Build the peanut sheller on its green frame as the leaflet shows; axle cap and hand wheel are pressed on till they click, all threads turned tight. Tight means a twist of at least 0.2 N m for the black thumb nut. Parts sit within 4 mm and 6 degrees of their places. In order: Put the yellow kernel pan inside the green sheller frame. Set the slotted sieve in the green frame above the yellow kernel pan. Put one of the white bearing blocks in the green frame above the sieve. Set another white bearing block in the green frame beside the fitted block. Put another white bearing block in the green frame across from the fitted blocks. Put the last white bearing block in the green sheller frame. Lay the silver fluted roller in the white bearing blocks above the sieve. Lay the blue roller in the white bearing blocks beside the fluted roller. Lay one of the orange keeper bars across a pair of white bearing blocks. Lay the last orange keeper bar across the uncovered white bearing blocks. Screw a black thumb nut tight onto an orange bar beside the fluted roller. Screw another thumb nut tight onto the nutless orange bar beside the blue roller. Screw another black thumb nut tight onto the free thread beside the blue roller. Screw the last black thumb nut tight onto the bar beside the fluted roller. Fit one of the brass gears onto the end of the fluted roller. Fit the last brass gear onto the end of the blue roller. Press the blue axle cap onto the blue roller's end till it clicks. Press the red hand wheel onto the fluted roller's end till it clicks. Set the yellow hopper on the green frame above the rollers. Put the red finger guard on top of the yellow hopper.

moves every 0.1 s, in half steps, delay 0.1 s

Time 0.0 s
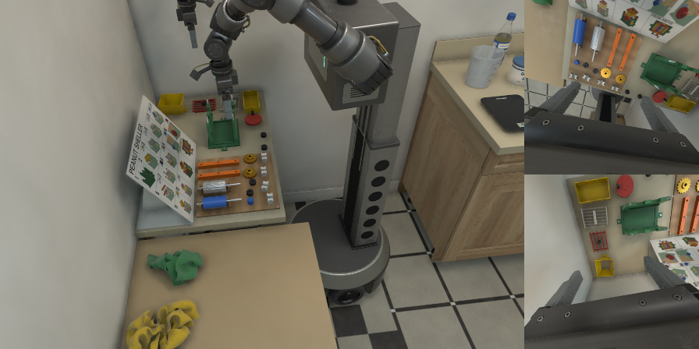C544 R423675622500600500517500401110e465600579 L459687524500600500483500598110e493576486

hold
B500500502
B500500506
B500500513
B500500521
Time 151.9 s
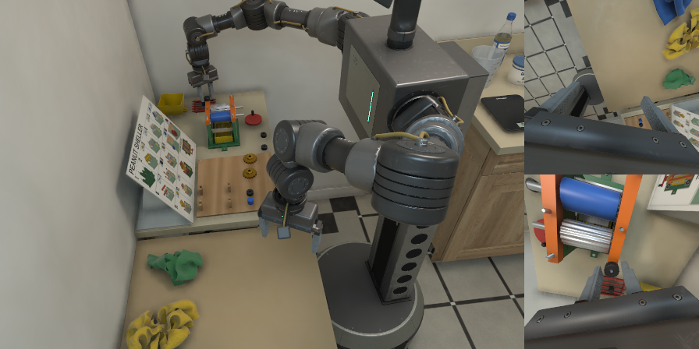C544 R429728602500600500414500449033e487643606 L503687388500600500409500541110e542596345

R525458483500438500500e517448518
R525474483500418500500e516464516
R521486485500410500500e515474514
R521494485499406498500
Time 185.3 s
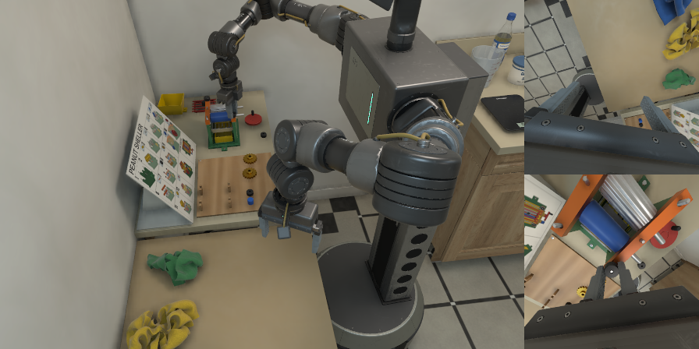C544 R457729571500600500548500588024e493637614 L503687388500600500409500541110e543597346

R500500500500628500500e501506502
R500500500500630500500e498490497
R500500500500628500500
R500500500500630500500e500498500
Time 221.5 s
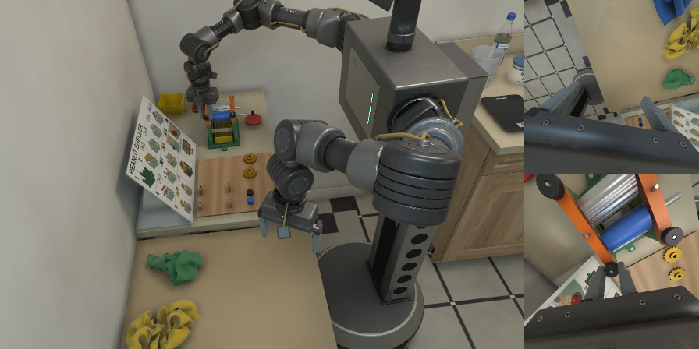C544 R432729569500600500593500465023e481638597 L503687388500600500409500541110e543597346

R500500500500628500500e500498500
R500500500500630500500e500498500
R500500500500628500500e500496500
R500500500500630500500
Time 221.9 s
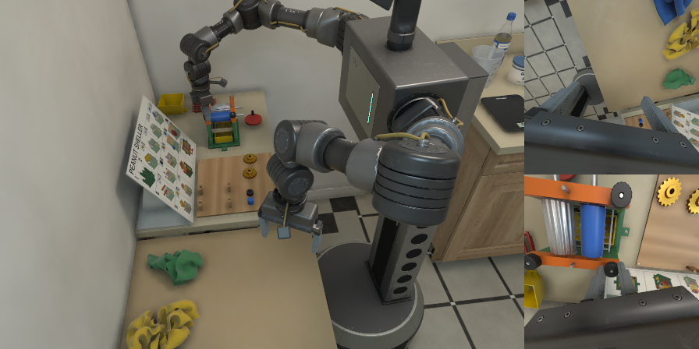C544 R432729569500600500531500405022e481638597 L503687388500600500409500541110e543597346

R500500500500624500500
R502500499500584500500
R502500499500538500500
hold
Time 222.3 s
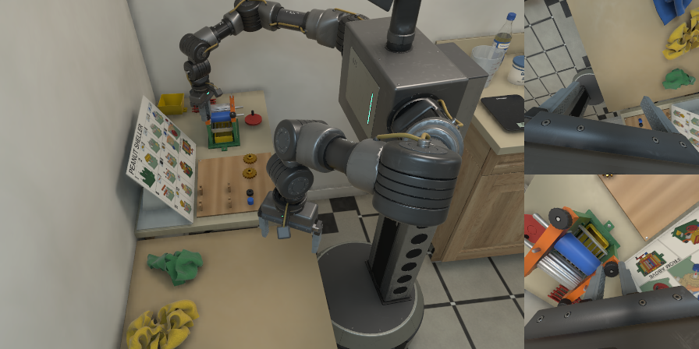C544 R432729569500600500457500410024e481640598 L503687388500600500409500541110e543597346

R500500500
hold
R500500500500508500500
R500500500500524500500
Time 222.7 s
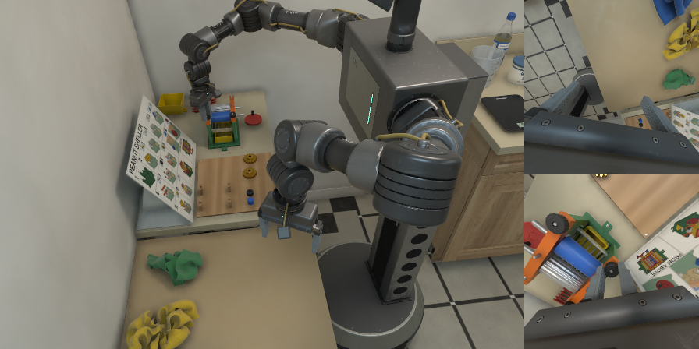C544 R432729569500600500453500412023e481641598 L503687388500600500409500541110e543597346

R500500500500528500500
hold
hold
hold
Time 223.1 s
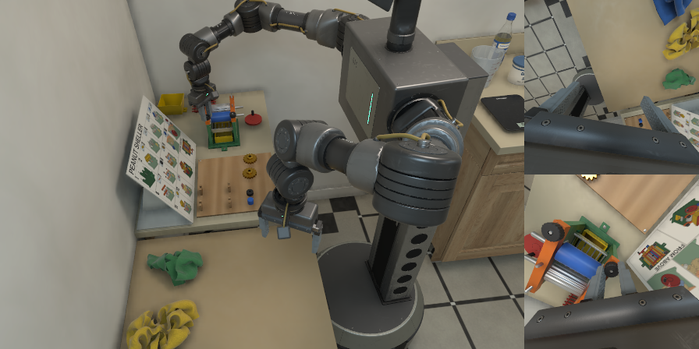C544 R432729569500600500442500419023e481641598 L503687388500600500409500541110e543597346

R500500500500488500510e499492498
R500500500500470500508
R500500500500430500500
R500500500500396500500
R500498500500374500500e499478498
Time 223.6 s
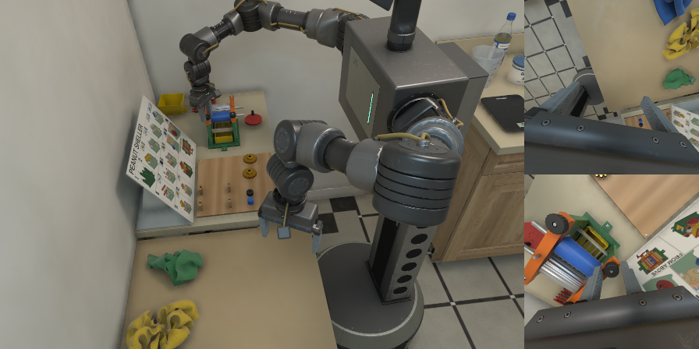C544 R432730569500600500461500408031e481640598 L503687388500600500409500541110e543597346

R502500499500372500500
R500498500500372500500
R500500500500370500500e497474490
R500500500500370500500
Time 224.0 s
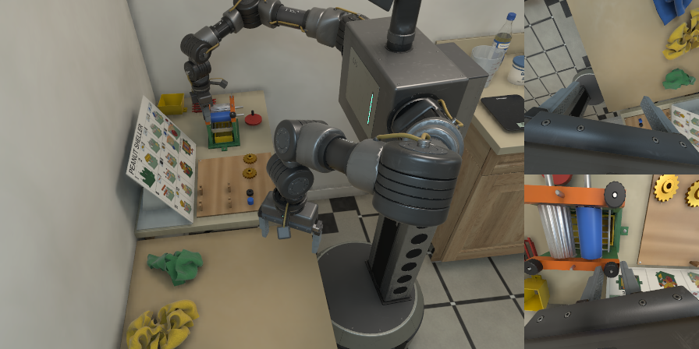C544 R432730569500600500545500411031e481636597 L503687388500600500409500541110e543597346

R500500500500380500500
R500498500500422500500
R500498500500466500500
hold
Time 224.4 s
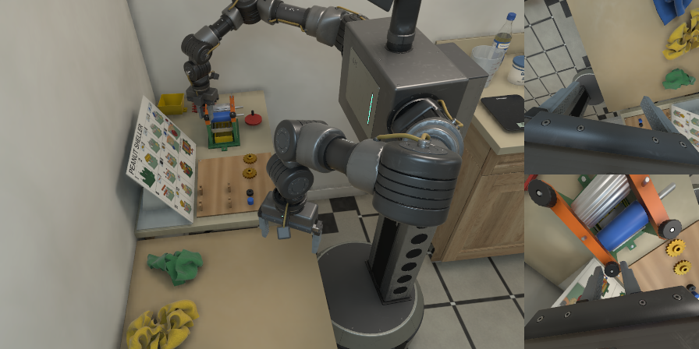C544 R432729569500600500595500468031e480632595 L503687388500600500409500541110e543597346

hold
R500500500500514500469
R500500500500532500500
R501500502500570500500
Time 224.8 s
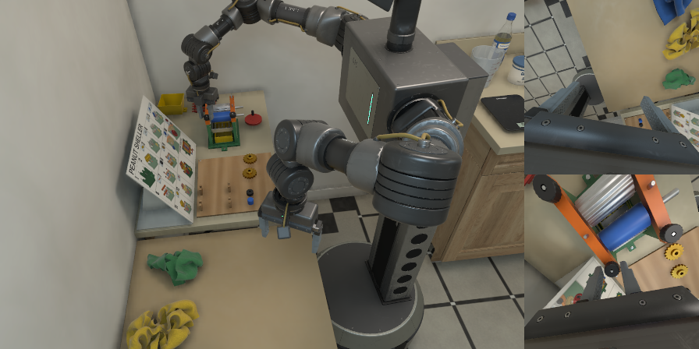C544 R432729569500600500595500469031e480632595 L503687388500600500409500541110e543597346

R501500502500604500500
R500500500500624500500
R500502500500628500500
R500502500500630500500e501518506
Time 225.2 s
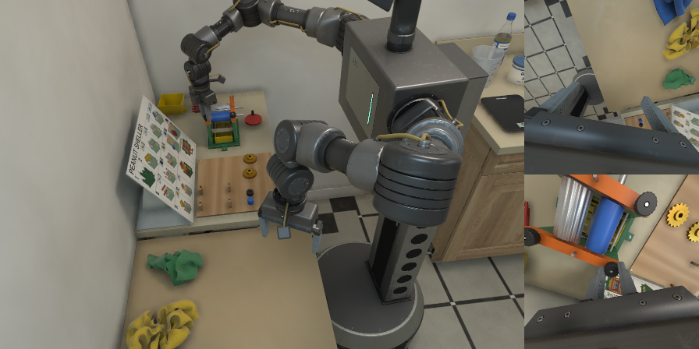C544 R432729569500600500567500426023e481636597 L503687388500600500409500541110e543597346

R500502500500634500500
R500500500500630500500
R500500500500622500500
R500500500498584501500
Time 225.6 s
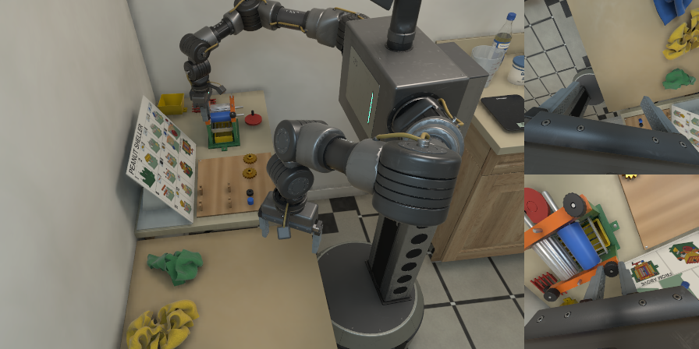C544 R432729569500600500475500403024e481640598 L503687388500600500409500541110e543597346

hold
R502500499500508500500
hold
hold
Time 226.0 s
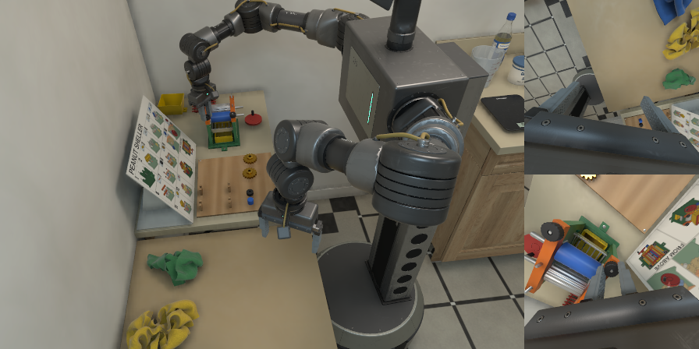C544 R432729569499600500442500419023e481642598 L503687388500600500409500541110e543597346

R502500499500488500510
R502500499500468500508e498490497 Le501500502
R500500500500428500500
R500500500500394500500
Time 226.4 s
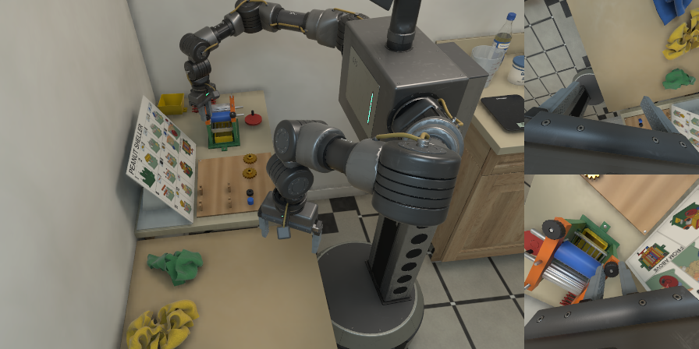C544 R432729569499600500445500416025e481642598 L503687388500600500409500541110e543597346

R500500500500376500500e498478497
R499500498500374500500
R500500500500372500500
R500500500502372499500
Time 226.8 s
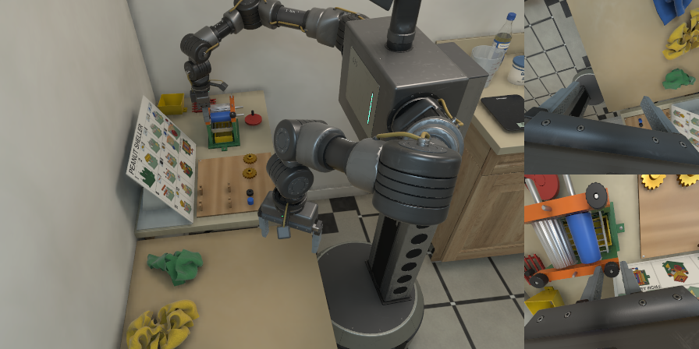C544 R432730569500600500525500403031e481638597 L503687388500600500409500541110e543596346

R500498500500372500500e497476490
R500498500500380500500
R501500502500420500500
R502500499500466500500
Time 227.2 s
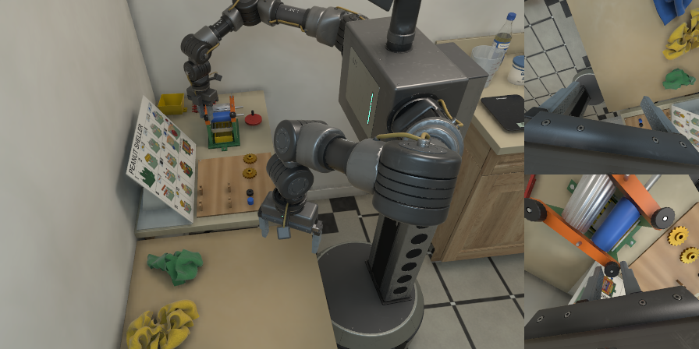C544 R432730569500600500590500457031e480634596 L503687388500600500409500541110e543597346

R500500500
hold
hold
R500500500500514500469
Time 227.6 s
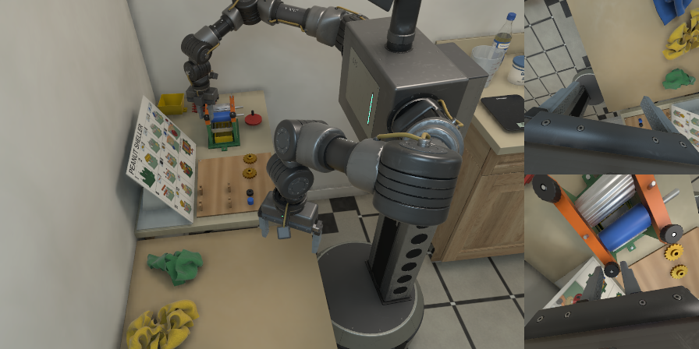C544 R432730569500600500596500471031e480633596 L503687388500600500409500541110e543597346

R500498500500532500500
R500500500500568500500
R501500502500602500500e502516508
R500500500500624500500
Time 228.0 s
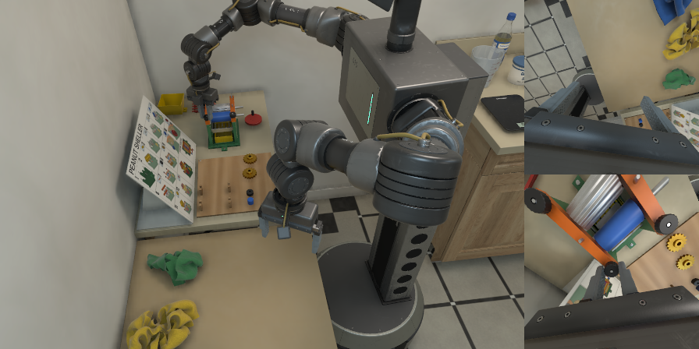C544 R432729569500600500587500450024e480634596 L503687388500600500409500541110e543597346

R500500500500630500500
R500502500500632500500e502516503
R500502500500632500500
R502500499500628500500
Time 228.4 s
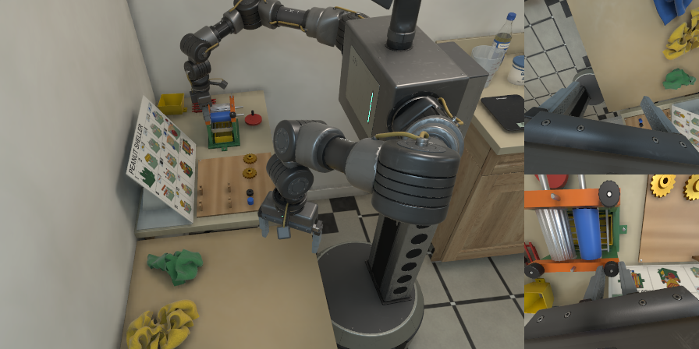C544 R432729569500600500518500402024e481638598 L503687388500600500409500541110e543596346

R502500499500620500500
R500500500499582498500
hold
R500500500500508500500
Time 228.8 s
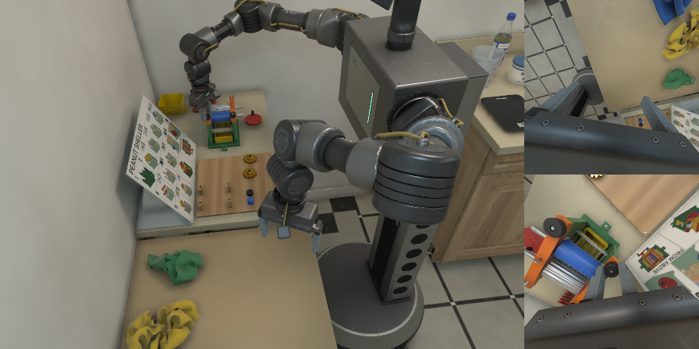C544 R432729569500600500444500417024e481642598 L503687388500600500409500541110e543596346

hold
hold
hold
R500500500500488500510
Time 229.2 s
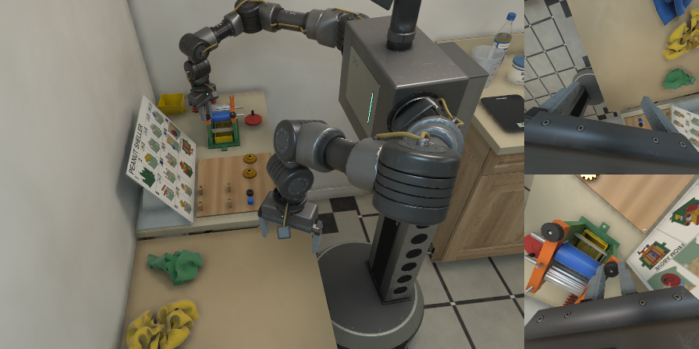C544 R432729569500600500441500419023e481642598 L503687388500600500409500541110e543596346

R500500500500468500508
R500500500500428500500e499488498
R499500498500394500500e496466493
R502500499500378500500
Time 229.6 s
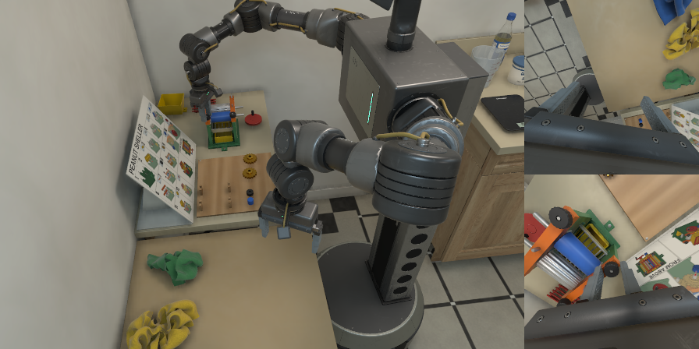C544 R432730569500600500462500408031e481641598 L503687388500600500409500541110e543596346

R502498499500372500500
R503500501500372500500
R498500501500370500500
R498500501500370500500e497476490
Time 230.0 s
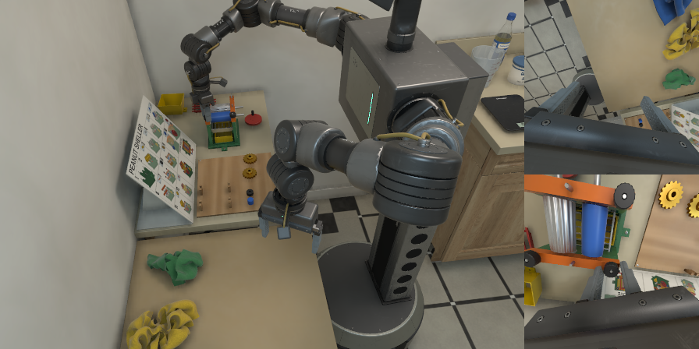C544 R432730569500600500555500416031e481636597 L503687388500600500409500541110e543597346

R500500500500378500500
R502498499500422500500
R502500499500468500500
R500500500
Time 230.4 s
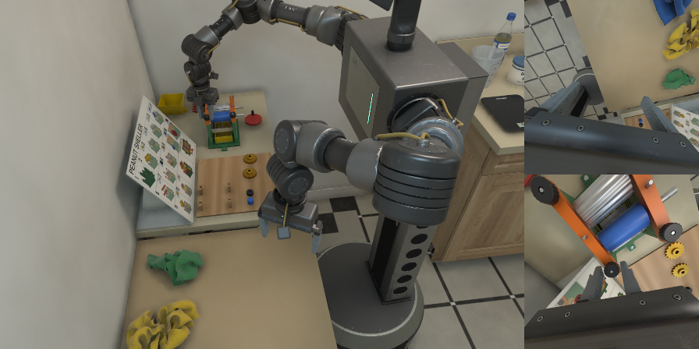C544 R432730569500600500596500470031e480632595 L503687388500600500409500541110e543596346

hold
hold
hold
R500500500500512500469
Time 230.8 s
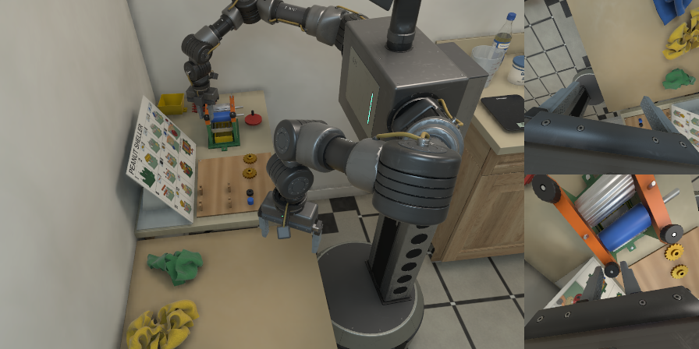C544 R432730569500600500596500471031e480632595 L503687388500600500409500541110e543597346

R500500500500532500500
R500500500500568500500
R500500500500604500500
R500500500500624500500
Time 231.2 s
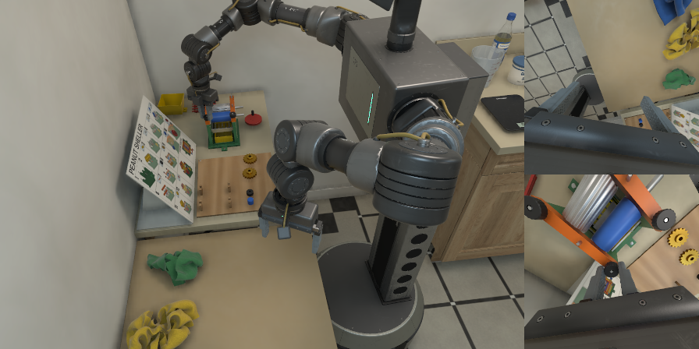C544 R432730569500600500582500442024e480633596 L503687388500600500409500541110e543597346

R500500500500628500500
R500500500500632500500
R500500500500632500500e501516506
R502500499500632500500
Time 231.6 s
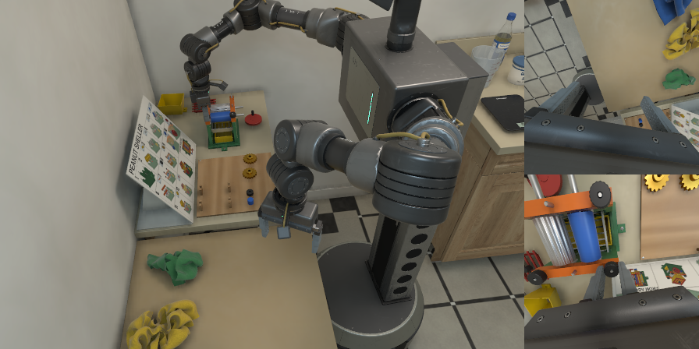C544 R432730569500600500507500400024e481639597 L503687388500600500409500541110e543596346

R502500499500622500500
R500500500498582501500
R500500500
R500500500500508500500
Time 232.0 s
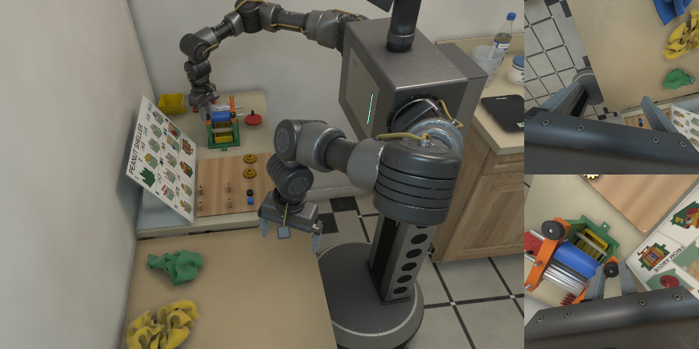C544 R432730569499600500443500418023e481642598 L503687388500600500409500541110e543597346

hold
hold
R500500500500488500510
R500500500500468500508
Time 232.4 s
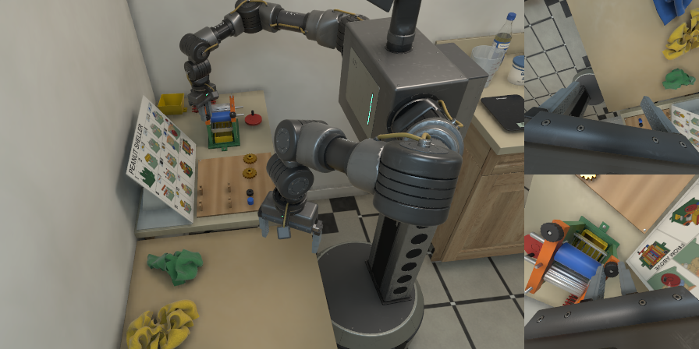C544 R432730569500600500441500419023e481642598 L503687388500600500409500541110e543597346

R502500499500430500500e499486498
R502500499500396500500
R500498500500376500500
R500500500500370500500e497476495
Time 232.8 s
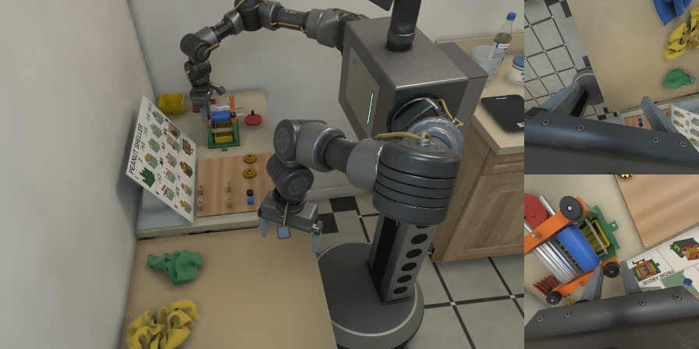C544 R432730569500600500491500400031e481640598 L503687388500600500409500541110e543596346

R500500500502370499500
R500498500500370500500
R500500500500374500500
R500498500500382500500e499480494
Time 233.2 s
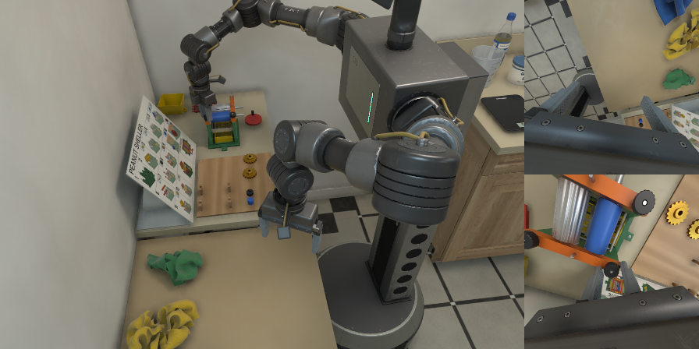C544 R432730569500600500572500431031e480636597 L503687388500600500409500541110e543596346

R500500500500420500500
R500500500500466500500
hold
hold
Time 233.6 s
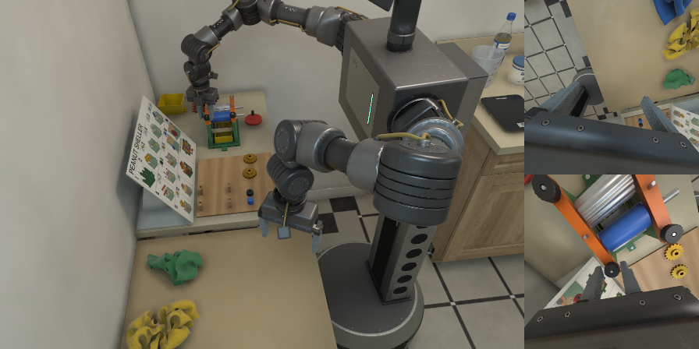C544 R432730569500600500596500472031e480633596 L503687388499600500409500541110e543597346

R500500500500514500469
R500498500500532500500
R500500500500570500500
R501500502500604500500e502514508
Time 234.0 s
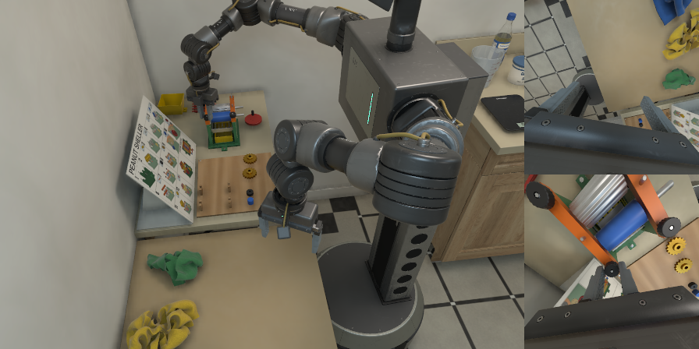C544 R432730569500600500593500462026e480634596 L503687388500600500409500541110e543597346

R501500502500626500500
R500500500500628500500
R500500500500630500500
R500500500500630500500e504516502
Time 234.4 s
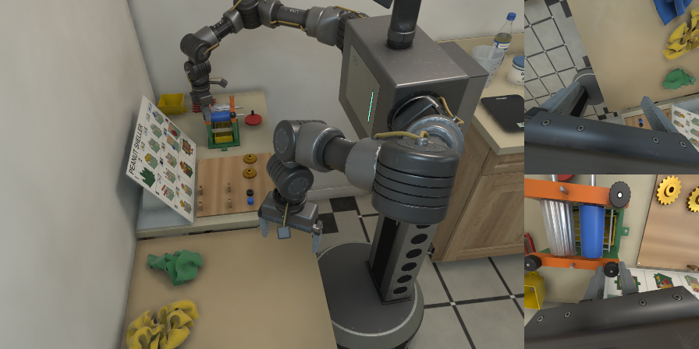C544 R432730569500600500529500404024e481637597 L503687388500600500409500541110e543596346

R500502500500630500500
R502500499500624500500
R502500499500580500500
R500500500500534500500
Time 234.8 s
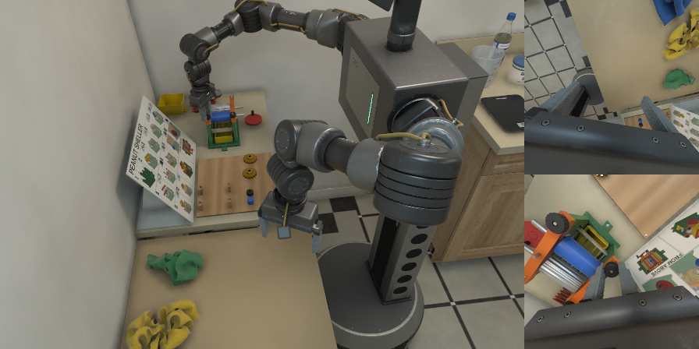C544 R432730569500600500454500411024e481641598 L503687388499600500409499541110e543597346

hold
hold
hold
R500500500500488500510
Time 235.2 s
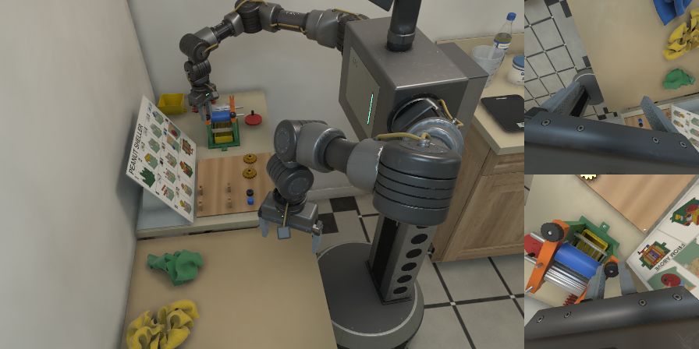C544 R432730569500600500442500419023e481642598 L503687388500600500409500541110e543597346

R500500500500470500508
R500500500500430500500e499488498
R502500499500394500500
R502500499500374500500e498474497
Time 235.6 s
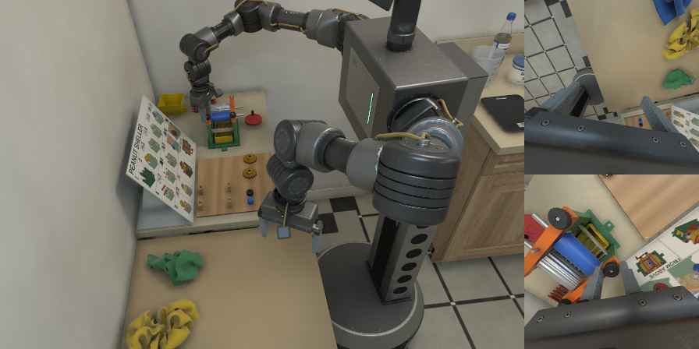C544 R432730569500600500470500404031e481641598 L503687388500600500409500541110e543597346

R502500499500372500500
R500500500500370500500
R500500500500370500500
R498500501500374500500e497478490
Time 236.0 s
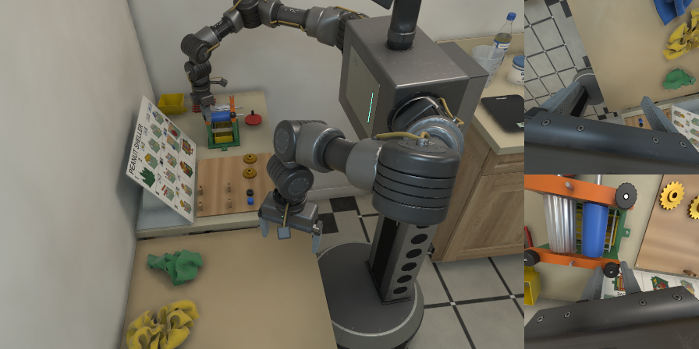C544 R432730569499600500547500411031e481637597 L503687388500600500409500541110e543596346

R500498500502380499500
R500498500502420499500
R502498499500466500500
hold
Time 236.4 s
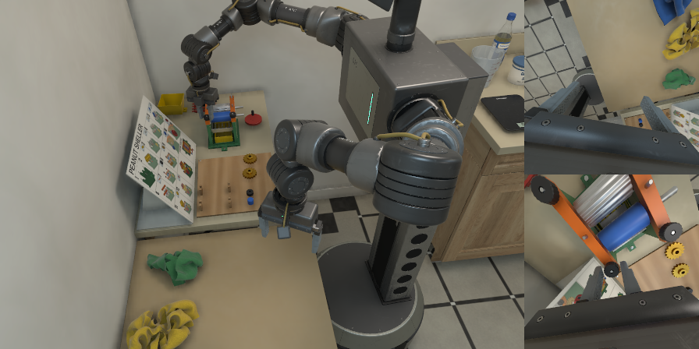C544 R432730569500600500595500469031e480633595 L503687388499600500409500541110e543597346

hold
hold
R500500500500514500469
R500500500500532500500
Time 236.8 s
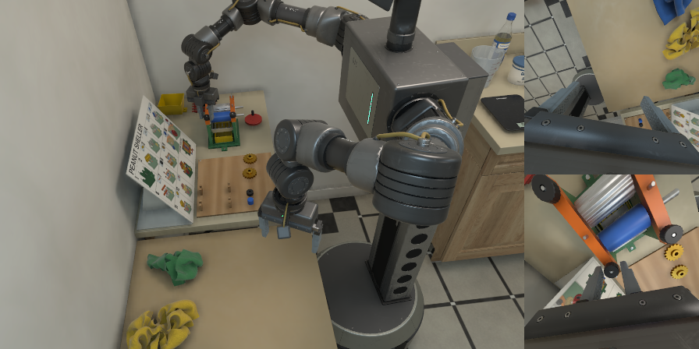C544 R432730569500600500596500471031e480633596 L503687388500600500409500541110e543597346

R500500500500570500500
R500500500500604500500e501514506
R500500500500622500500
R500500500500628500500
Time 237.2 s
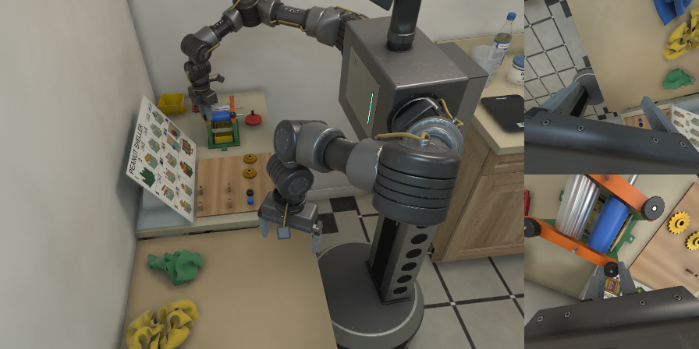C544 R432730569500600500567500426023e481635597 L503687388500600500409500541110e543596346

R501500502500630500500
R500500500500632500500e502516503
R500500500500632500500
R502500499500622500500
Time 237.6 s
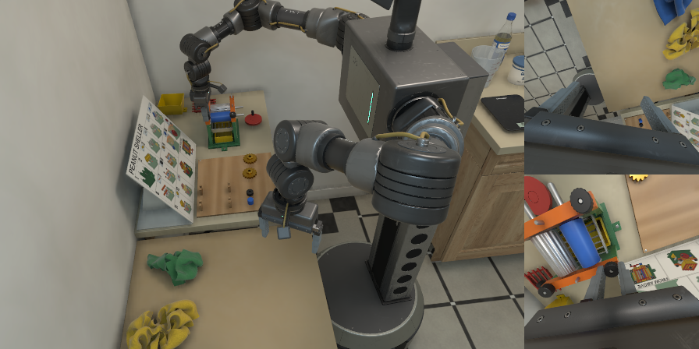C544 R432730569500600500485500401024e481639598 L503687388500600500409500541110e543596346

R502500499500582500500
hold
R500500500500508500500
hold
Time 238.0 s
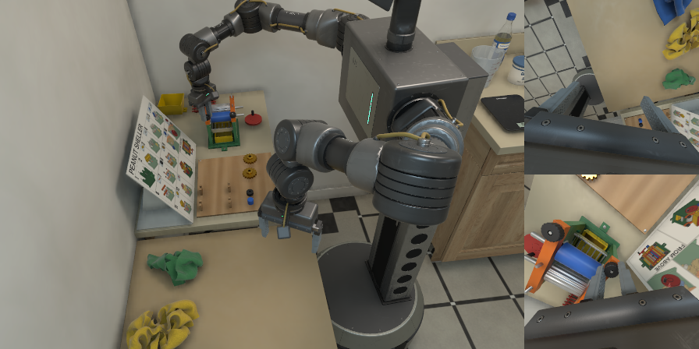C544 R432730569500600500442500419023e481642598 L503687388500600500409500541110e543597346

hold
R500500500500488500510
R500500500500468500508
R500500500500430500500
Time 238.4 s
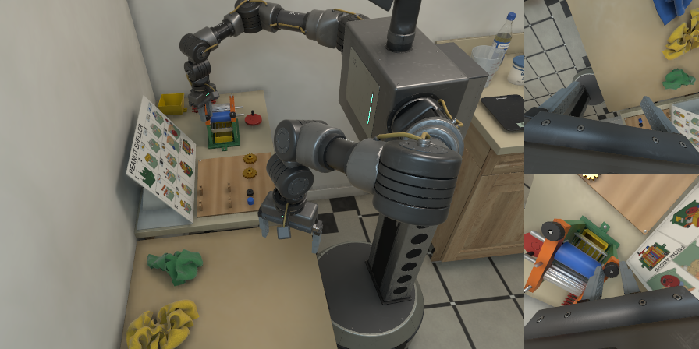C544 R432730569500600500446500416033e481642598 L503687388500600500409500541110e543597346

R500500500500396500500e498478497
R500500500500376500500
R500498500500372500500
R502500499500370500500
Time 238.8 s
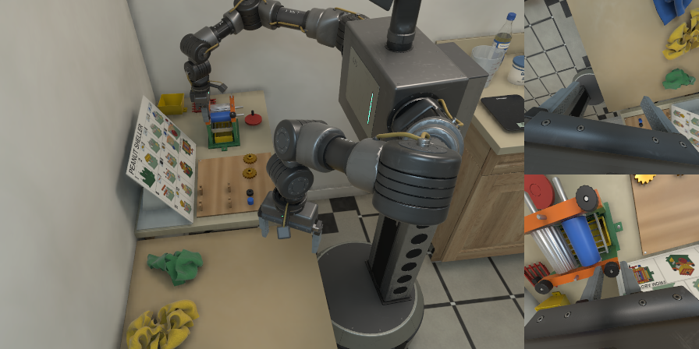C544 R432730569500600500503500400031e481639597 L503687388500600500409500541110e543596346

R500500500500374500500e497476490
R500500500500372500500
R500498500500380500500
R502498499500420500500
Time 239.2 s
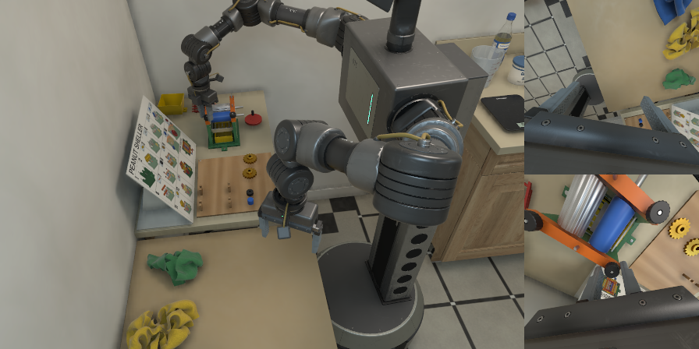C544 R432730569500600500586500448031e480634596 L503687388500600500409500541110e543597346

R500500500500466500500
hold
hold
hold
R500500500500514500469
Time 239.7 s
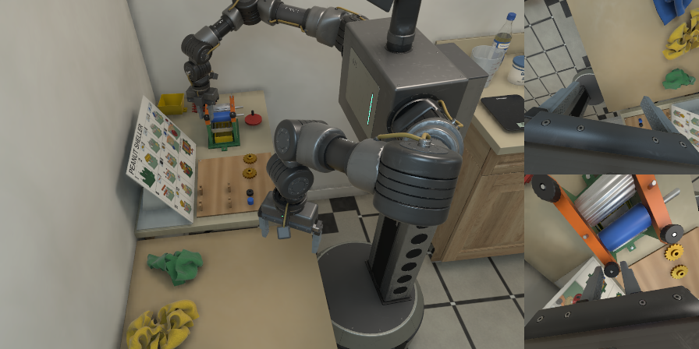C544 R432730569500600500596500471031e480633596 L503687388500600500409500541110e543597346

R500500500500532500500
R500500500500570500500
R501500502500604500500e502516508
R501500502500624500500
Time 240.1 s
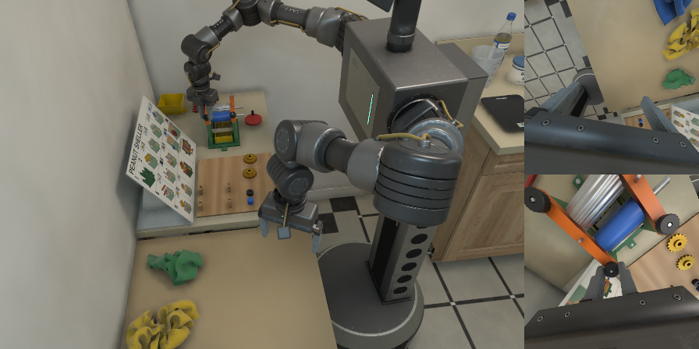C544 R432730569500600500591500458024e480635596 L503687388500600500409500541110e543597346

R500500500500628500500
R500500500500630500500e502518503
R500500500500632500500
R500500500500630500500
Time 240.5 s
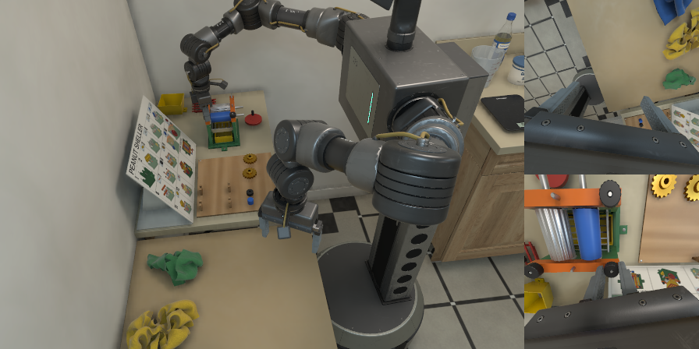C544 R432730569499600500530500405024e481639598 L503687388500600500409500541110e543596346

R500500500500622500500
R500500500500580500500
R500500500500536500500
hold
